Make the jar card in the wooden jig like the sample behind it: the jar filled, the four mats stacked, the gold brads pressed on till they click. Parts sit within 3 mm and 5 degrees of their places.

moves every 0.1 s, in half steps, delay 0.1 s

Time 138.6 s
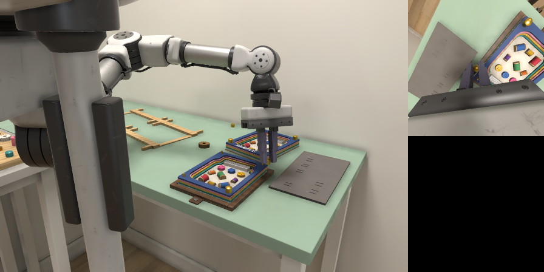C520 R536580426508596475405500469013e447521469

R496504540501480501500
R499504521500488500500
R499506510
hold
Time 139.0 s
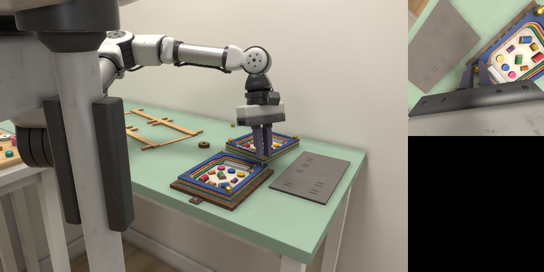C520 R536581433511597476410500457013e441521470

hold
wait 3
R500504500
R501510501
R501514501
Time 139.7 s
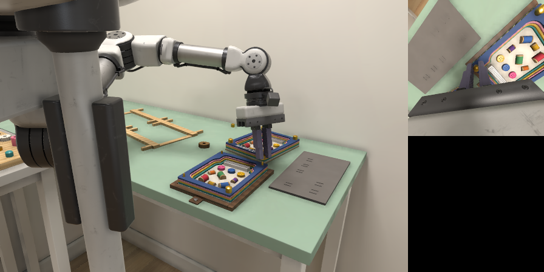C520 R536581433511597476410500457013e441521470

R503512500
R500512500
R500510500
R500510500
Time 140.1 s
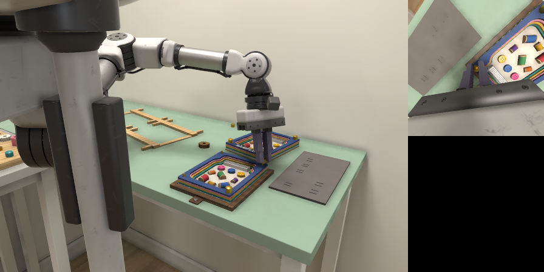C520 R536584433511597476410500457013e442522470

hold
R500504500
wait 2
R500504500500500500510
R500504500500500500508
hold
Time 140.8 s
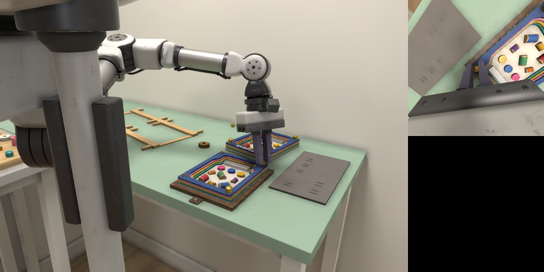C520 R536585433511597477409500457013e441523470

hold
hold
hold
R500492500
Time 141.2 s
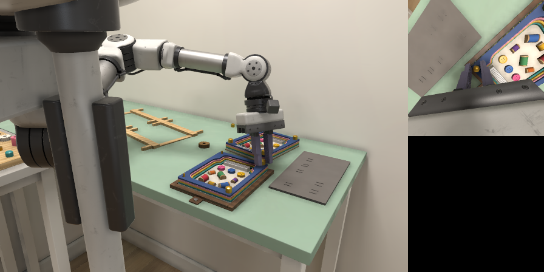C520 R536585433511597476409500457021e441523470

R500482500
R497476497
R491482492
R487492488
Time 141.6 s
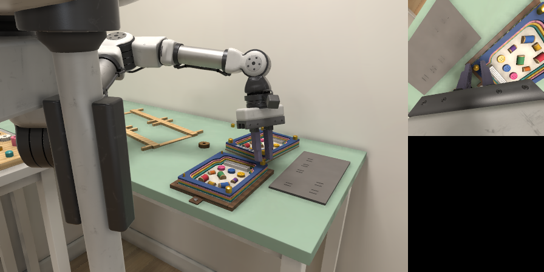C520 R536582433511597476410500457021e441521470

R485502489
R488508489
R494516495
R498520496
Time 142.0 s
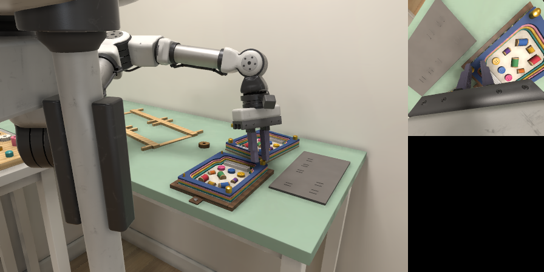C520 R533582431512597477410501457021e439521470

R500528497
R500532497
hold
R500522497
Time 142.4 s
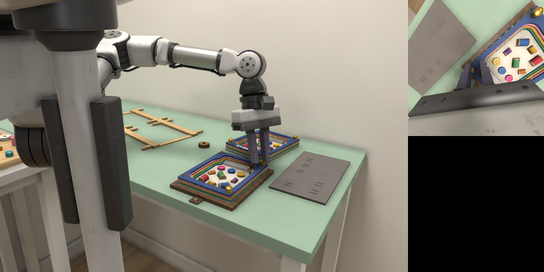C520 R533582431513597477410502457021e439521470

R499512499
R499502499
R499496499
R504494504
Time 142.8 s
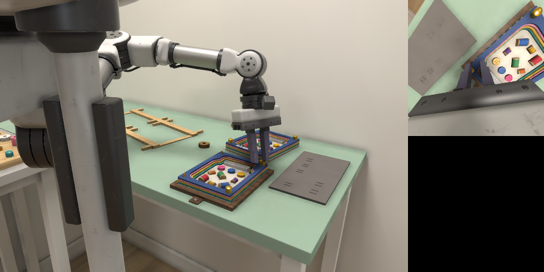C520 R533582431512597477410501457021e439521470

R516496515
R520504516
R513514509
R503518503
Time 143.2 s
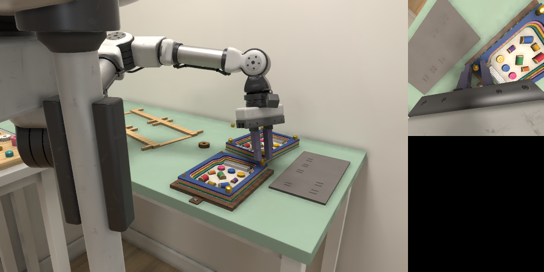C520 R536582433511597476410500457021e441521470

R500514500
R500510500
hold
hold
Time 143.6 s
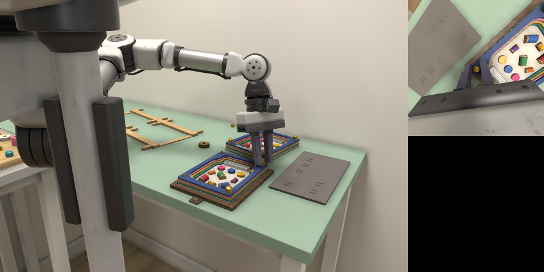C520 R536585433511597476409500458021e441523470

hold
R500500500500500500486
hold
hold
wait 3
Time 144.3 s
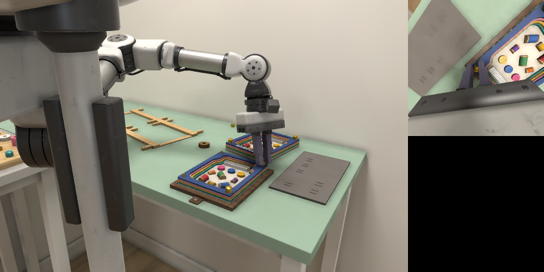C520 R536585433511597476409500457013e441523470

hold
hold
R500498500
R500494500
R500492500
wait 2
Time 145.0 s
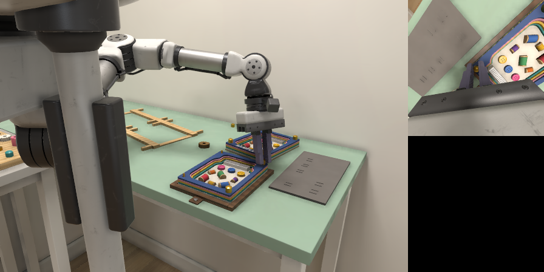C520 R536584433511597477409500457013e441523470

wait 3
R500502500
R500506500
R500506500
hold
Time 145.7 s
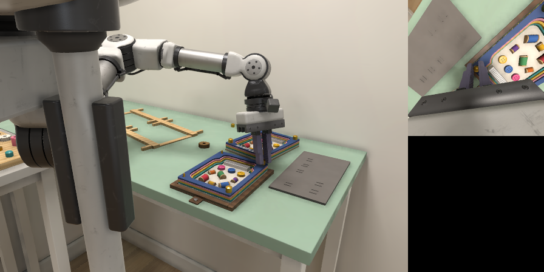C520 R536585433511597476409500457013e441523470

hold
R500500500500500500512
hold
hold
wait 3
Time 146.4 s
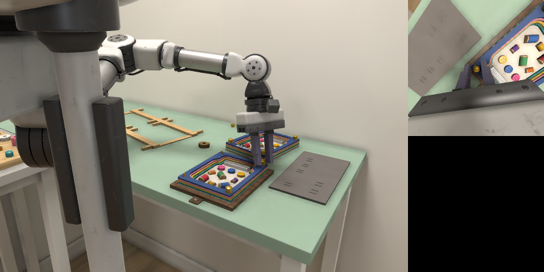C520 R536585433511597476409500458025e442523470

R500498500
R500486500e498486496
R499474504500496500500
R497474530500480500500
R495482558499462499500
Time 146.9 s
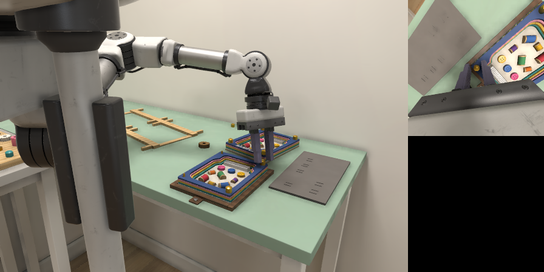C520 R536583433511597476410500457025e441521470

R494492587496444496500
R490496602493434493500
R490500611490428491500
R490500614491428489500
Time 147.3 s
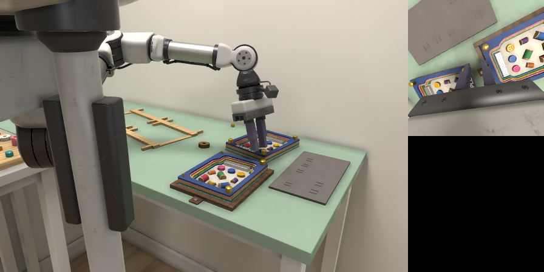C520 R535580449521596480430500429025e432519469

R492500615492428485500
R492498615494428483500e445506495
R491498616496428480500e450518498
R491498619498428482500e457510496
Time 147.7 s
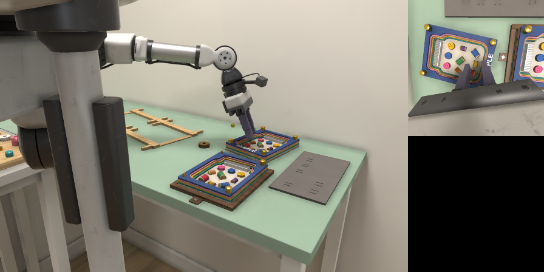C520 R533580472539592489473500404025e420520469

R491498619501428482500e470492491
R488496619503426481500e480492492
R485498619506426484500e487498496
R485498619508428486500e500508503
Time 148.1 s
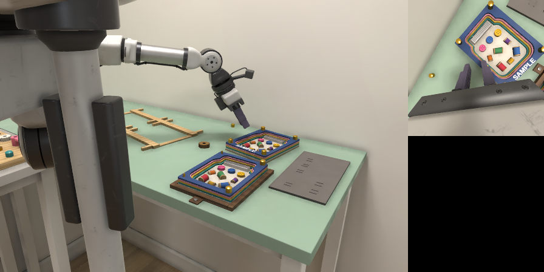C520 R531579496550586512523500403025e413521468

R484498621508428488500e516508506
R482504617508428491500e529502507
R484512600505440494500e537496507
R487520576504454498500e536498506
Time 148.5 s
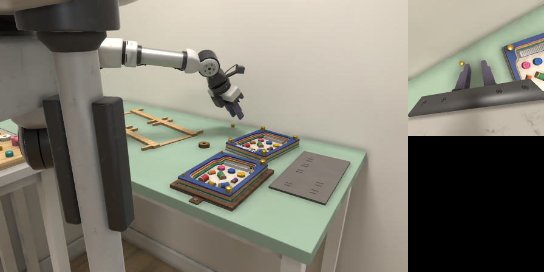C520 R528579517546581536562500422025e415522469

R492526544503472500500
R497526521503486500500
R499520507500494500500
R499512501500498500500
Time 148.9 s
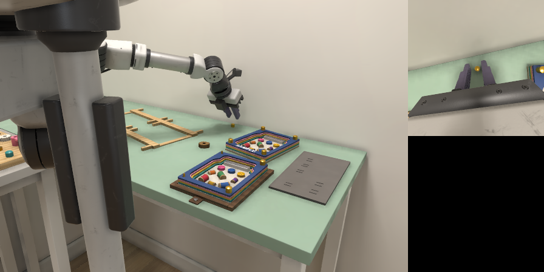C520 R525583531536579550581500442025e420523470

hold
hold
hold
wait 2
R503512500
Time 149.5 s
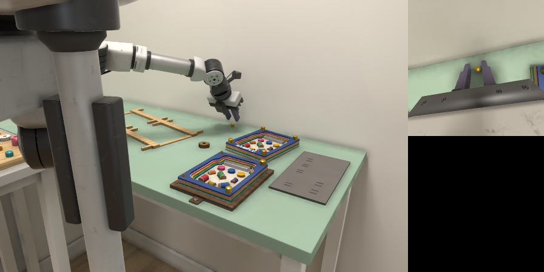C520 R525585531535579551582500443025e421524470

R504522501
R501528501
R500522500
R500516500
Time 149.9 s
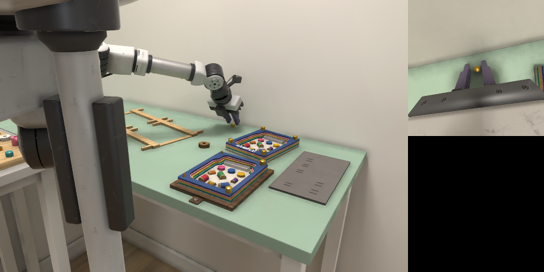C520 R525589531535579551582500443025e421525471

R501510501
hold
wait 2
R499500499500500500482
hold
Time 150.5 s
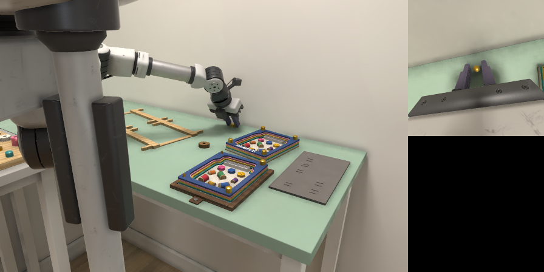C520 R526591531535579551582500443025e421527471

R500500500
hold
hold
hold
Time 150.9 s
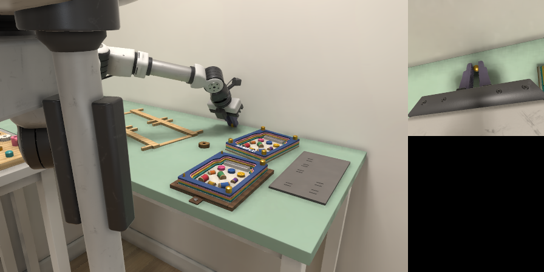C520 R525591531535579551582500443013e421527471

R501492499
R500478497
R498458485500510500500
R496444463500526500500
R493444434500546500500
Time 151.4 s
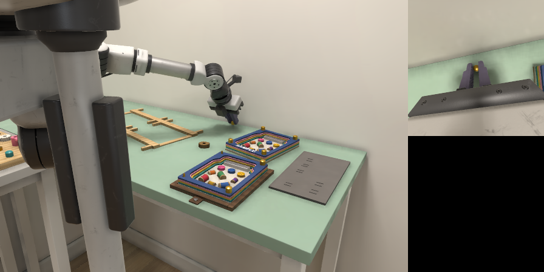C520 R526587530536579550581500442013e420525470

R490460401500564500500
R487478382500578500500
R484490373500584500500
R482496372499584499500
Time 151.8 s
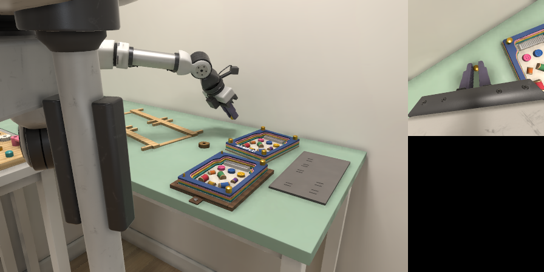C520 R524579513552579533552501415013e406524467

R482500369499584499500
R479500369499586499500
R476502369500586500500
R475502371499586501500
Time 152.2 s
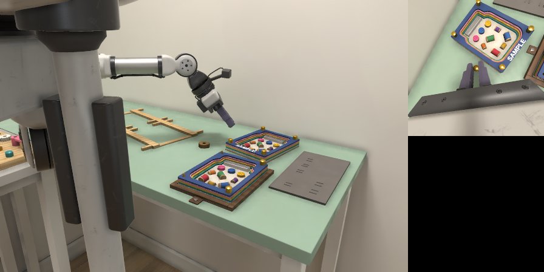C520 R520578487562579499497501400013e395536466

R473502369499586501500
R475502382499578501500
R478504403500564500500
R483504427499548501500
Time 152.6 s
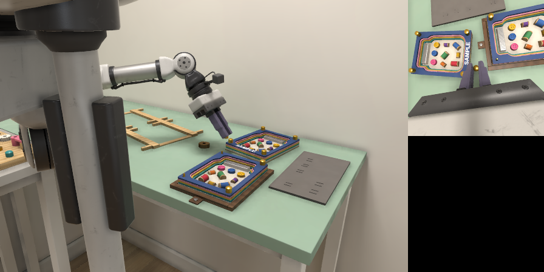C520 R515578462551579466444501417013e396546467

R487506450499534501500
R492506471499520501500
R497508486499510499500
hold
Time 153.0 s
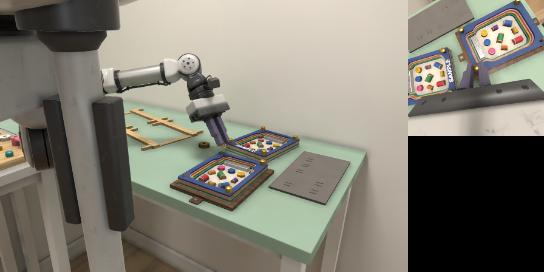C520 R512579451540579454425500434013e399549468

hold
hold
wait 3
R500508503
R500512503
